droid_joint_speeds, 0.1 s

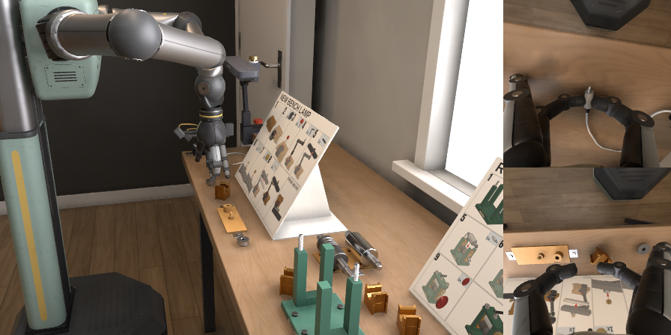R joints 103 66 -115 123 -76 -2 53, 414 -332 91, 0 1 -100, -5 100 1, 26, tips 0 -23 129, 23 98 133, 0 21 131, -23 102 129. L joints 90 -2 -114 87 -65 1 93, 456 -65 5, -1 -1 -100, -8 100 -1, 5, tips 0 14 128, 23 -93 138, 0 -9 130, -23 -93 137. Torso joints 691. Base. Camera 233 -1549 557, 22 91 -35, 97 -23 0

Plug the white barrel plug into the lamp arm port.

[0.00, 0.03, 0.00, 0.01, -0.01, -0.01, -0.02, 0.79, 0.000, 0.000, 0.000, 0.000, 0.000, 0.000, 0.000, 0.000, 0.000, 0.000, 0.000, 0.000, 0.23, 0.07, 0.10, 0.35, -0.08, 0.05, -0.24, 1.00, 0.000, -0.013, -0.011, 0.000, 0.000, 0.000, 0.000, 0.012, -0.012, 0.000, 0.000, 0.000, 0.000, 0.000, 0.000, 0.00]
